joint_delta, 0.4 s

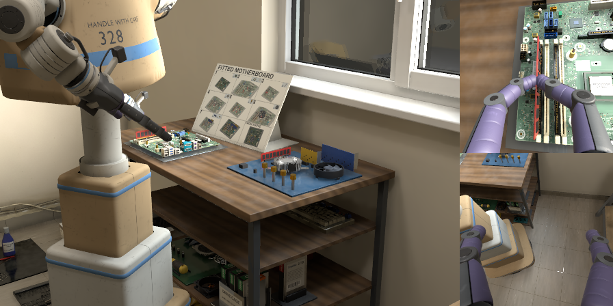R joints 24 89 -24 117 -52 34 153, 322 -312 370, 19 74 -65, 93 -35 -12, 126, tips 0 -74 146, 0 74 147. L joints -50 8 86 37 -43 16 101, -264 655 57, 21 65 -73, 90 -42 -11, 0, tips 0 7 144, 0 -5 146. Torso joints 627. Base. Camera 920 -1224 651, -39 87 -30, 91 41 -1

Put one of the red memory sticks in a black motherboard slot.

L496483515540491478509500t500488494i500520489
